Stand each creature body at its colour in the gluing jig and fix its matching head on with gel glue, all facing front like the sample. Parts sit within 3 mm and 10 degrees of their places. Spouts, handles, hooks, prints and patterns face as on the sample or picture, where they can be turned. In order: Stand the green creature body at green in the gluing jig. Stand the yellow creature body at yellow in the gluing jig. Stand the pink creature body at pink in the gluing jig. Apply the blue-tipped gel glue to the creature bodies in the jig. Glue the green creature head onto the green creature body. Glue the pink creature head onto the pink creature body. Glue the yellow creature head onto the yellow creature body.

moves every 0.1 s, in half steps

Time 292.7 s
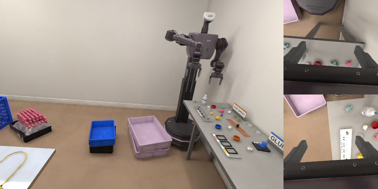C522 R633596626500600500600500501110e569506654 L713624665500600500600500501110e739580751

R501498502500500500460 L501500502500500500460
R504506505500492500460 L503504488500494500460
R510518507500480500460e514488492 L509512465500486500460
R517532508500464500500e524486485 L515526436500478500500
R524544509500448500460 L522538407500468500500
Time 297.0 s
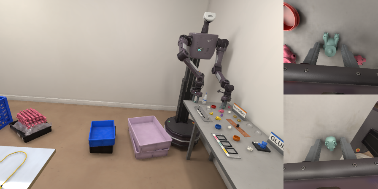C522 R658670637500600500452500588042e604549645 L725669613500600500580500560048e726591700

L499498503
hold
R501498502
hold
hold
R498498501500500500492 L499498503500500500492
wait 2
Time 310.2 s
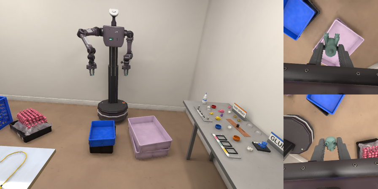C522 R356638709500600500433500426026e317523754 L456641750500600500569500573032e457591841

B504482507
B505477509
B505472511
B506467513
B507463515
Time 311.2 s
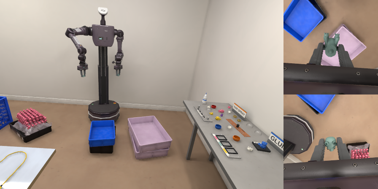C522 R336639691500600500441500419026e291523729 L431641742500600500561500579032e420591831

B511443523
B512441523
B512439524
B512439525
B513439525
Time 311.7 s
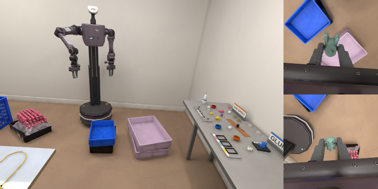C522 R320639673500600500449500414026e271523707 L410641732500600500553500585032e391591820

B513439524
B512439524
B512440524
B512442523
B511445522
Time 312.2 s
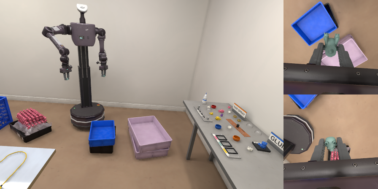C522 R304639651501600500458500409026e254523682 L387641719500600500544500590032e362591806

B510447521
B510450520
B509454518
B508458517
B508461515
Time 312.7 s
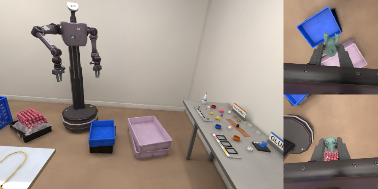C522 R295639635501600500464500407026e241523662 L373641709500600500538500592032e340591793

B507466514
B505471512
B504476509
B504482507
B503487505
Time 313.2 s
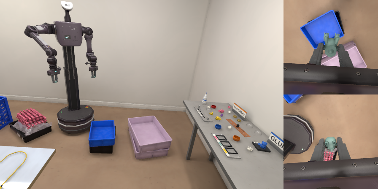C522 R289639624501600500468500405026e235523649 L364641702500600500534500594032e328591785

B501492503
hold
B501500501
B502499501
B503498501
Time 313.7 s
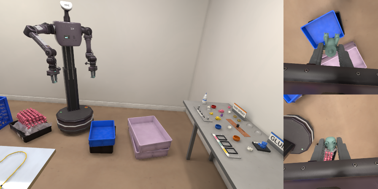C522 R289638623500600500469500405026e234523647 L363641701500600500533500594032e327591784

B503497500
B504496501
B505495501
B506495502
B507495502
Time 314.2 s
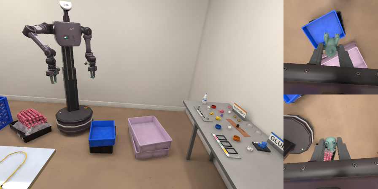C522 R289639620500600500470500405026e234523644 L362641698500600500533500595032e326591781

B507494502
B507494502
B508494502
B508494502
B508493502
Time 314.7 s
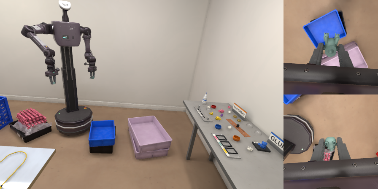C522 R290639614500600500470500404026e235523638 L363641693500600500532500595032e326591776

B508493502
B508494502
B507494501
B507494501
B506495502
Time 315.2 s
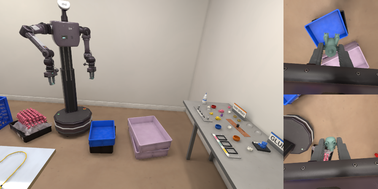C522 R290639609500600500471500404026e235523633 L363641688500600500531500595032e325591771

B505496502
B505496501
B504497501
B503497501
hold
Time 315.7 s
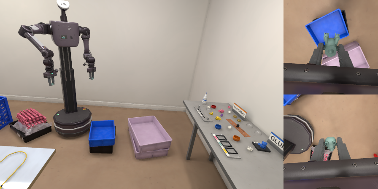C522 R291639606500600500471500404026e236523629 L363641685500600500531500595032e325591768

B501499500
hold
hold
hold
hold
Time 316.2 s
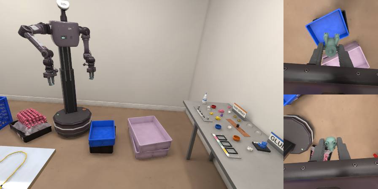C522 R291639605500600500471500404026e236523629 L363641685500600500531500595032e325591768

hold
hold
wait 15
B506499500
B517497500
B527495500
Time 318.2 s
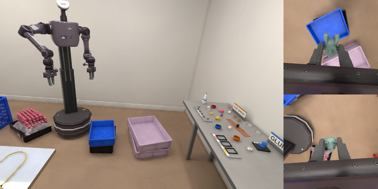C522 R291638604501600500471500404026e237523626 L363641684500600500531500595032e326591764

B532494500
B531495500
B524496499
B512498499
B503499500
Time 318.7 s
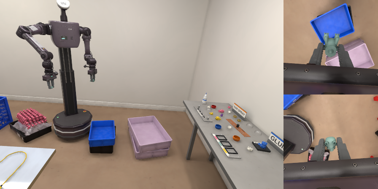C522 R299640588500600501471501404026e243523613 L371642668500600501531500595032e333591752

B502497500
B507494500
B513491500
B519489500
B524486500
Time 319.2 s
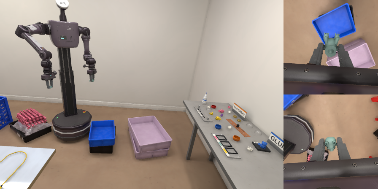C522 R298638584500600500471500404026e244523607 L370641663500600500531500595032e333591745

B527484500
B529481500
B532479499
B535477499
B538476499
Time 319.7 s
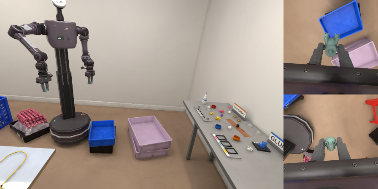C522 R299638564501600500471500404026e244523587 L371641643500600500531500595032e334591725

B542474500
B544472500
B546471500
B547470499
B549469499
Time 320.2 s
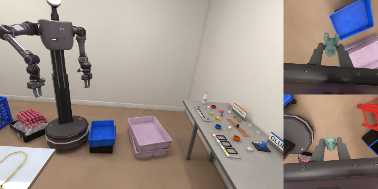C522 R300639534500600500471500404026e246523558 L373641613500600500531500595032e336591696

B549469500
B550469500
B550469499
B550468499
B549468500
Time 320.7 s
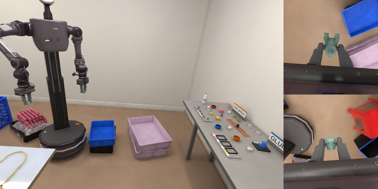C522 R302639501500600500471500404026e247523525 L375641580500600500531500595032e337591663

B548469500
B547471499
B545472499
B542473499
B540474500
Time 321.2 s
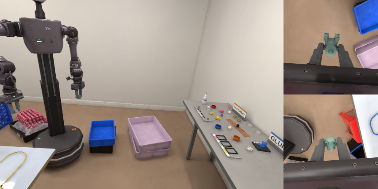C522 R303639470500600500471500404026e248523495 L376641549500600500532500595032e339591632

B538476500
B536478500
B532480499
B528482499
B524484500
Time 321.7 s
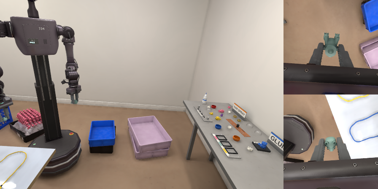C522 R304639448500600500470500404026e249523472 L377641526500600500532500595032e340591610

B520487500
B517490500
B513492500
B508495500
B503498500
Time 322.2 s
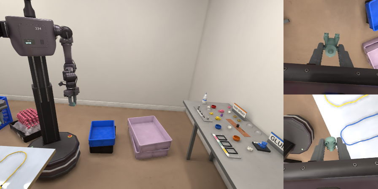C522 R304639438500600500470500404026e250523462 L378641517500600500532500595032e341591600

B503500501
B507501503
B513502506
B519503509
B525504511
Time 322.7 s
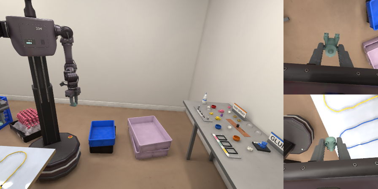C522 R310638435501600500472500404026e256523458 L382641515500600500530500595032e344591597

B530505513
B534506515
B538507518
B541507519
B544508520
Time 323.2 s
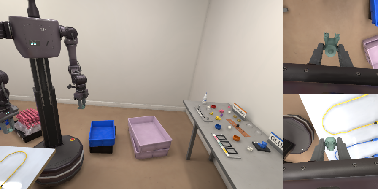C522 R331639424501600500477500403026e278523443 L398641508500600500525500597032e357591587

B546508521
B548509522
B548509522
B548509522
B547508522
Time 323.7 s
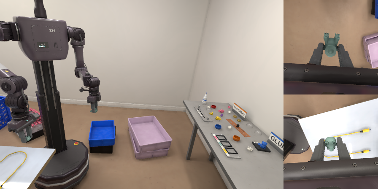C522 R364639410500600500486500401026e309523424 L424641499500600500517500599032e376591575

B545508521
B542508520
B539507518
B535506516
B531505514
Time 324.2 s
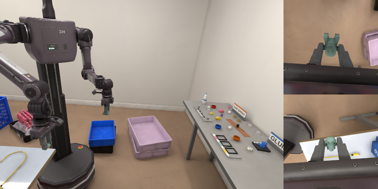C522 R397639400500600500494500400026e337523411 L449641494500600500509500600032e393591566

B526504512
B520504510
B514503507
B509501504
B504501501
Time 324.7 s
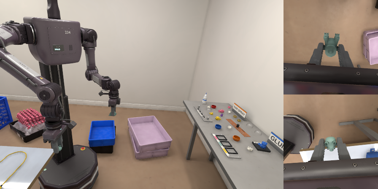C522 R410639397500600500497500400026e350523405 L459641492500600500505500600032e401591562

B505504500
B511509499
B518514498
B525520498
B532525498
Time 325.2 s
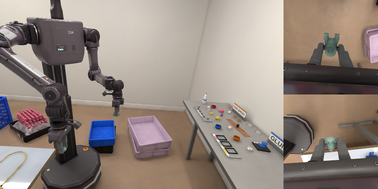C522 R418639396501600500497500400026e360523405 L468641492500600500506500600032e411591561

B537530498
B541533497
B544535497
B545536496
B546537496
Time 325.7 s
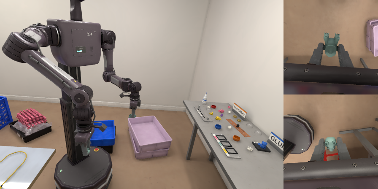C522 R444639395500600500496500400026e388523405 L495641490500600500507500600032e441591561

B546536497
B544535497
B541533497
B537530497
B533526498
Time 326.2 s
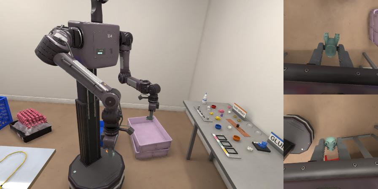C522 R476639393500600500494500400026e417523404 L528641487500600500508500600032e472591559

B527522498
B520517499
B513511499
B507505499
hold
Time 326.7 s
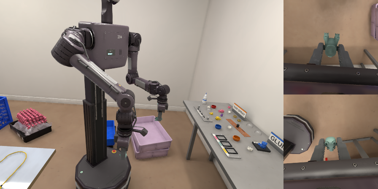C522 R489639393500600500494500400026e429523403 L541641487500600500509500600032e485591559

hold
hold
hold
hold
hold
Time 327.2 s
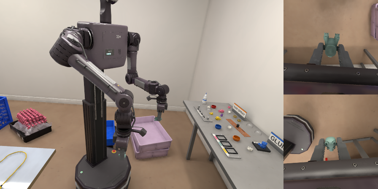C522 R488639392500600500494500400026e429523403 L540641486500600500509500600032e485591558

hold
hold
hold
hold
B502501500
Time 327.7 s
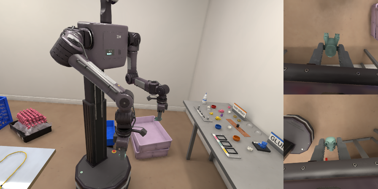C522 R488639392500600500494500400026e429523403 L540641486500600500509500600032e485591558

B505505500
B510510500
B516515499
B521519499
B525523499
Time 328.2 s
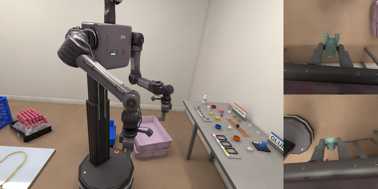C522 R496639392501600500493500400026e438523404 L549641486500600500509500600032e494591558

B529526499
B534530498
B537533498
B540537498
B542539499
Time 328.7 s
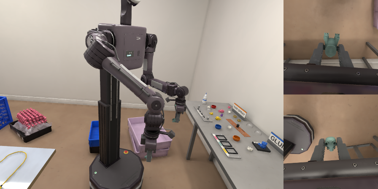C522 R518639392501600500493500400026e463523404 L571641486500600500509500600032e520591558

B545541498
B547543498
B548544498
B549545498
B550545498
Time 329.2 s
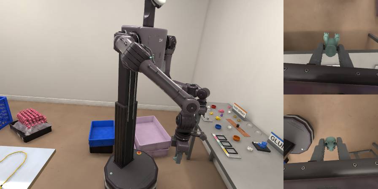C522 R556639392500600500492500400026e498523404 L610641485500600500510500599032e556591558

B550545498
B549545498
B548544498
B546542498
B544540498
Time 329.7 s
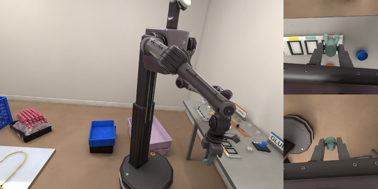C522 R589639392500600500492500400026e533523404 L643641485500600500511500599032e593591558

B541538498
B538535498
B535532499
B532529499
B528525499
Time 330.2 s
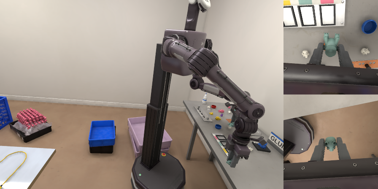C522 R620639392500600500491500400026e561523404 L675641484500600500511500599032e621591558

B523521499
B518517499
B514513499
B509508499
B504503500
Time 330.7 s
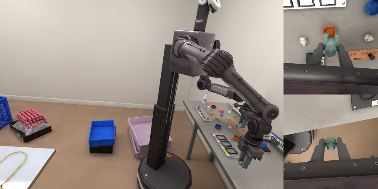C522 R632639391500600500490500400026e573523404 L687641484500600500512500599032e634591557

hold
hold
hold
hold
hold
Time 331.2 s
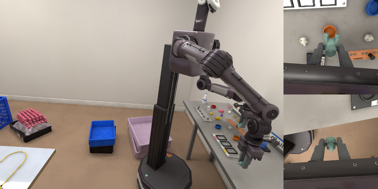C522 R631639391501600500490500400026e573523404 L687641483500600500512500599032e634591557

hold
hold
hold
hold
L483502492500498500500
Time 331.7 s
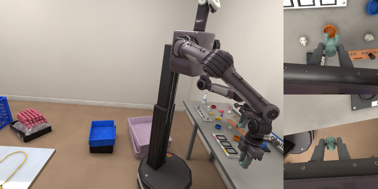C522 R632639391500600500491500400026e573523404 L687641483500600500512500599032e634591557

L465506481500496500500
L444514468500494500500
L427522460501492502500
L418530454501490502500
L419536451499490503500
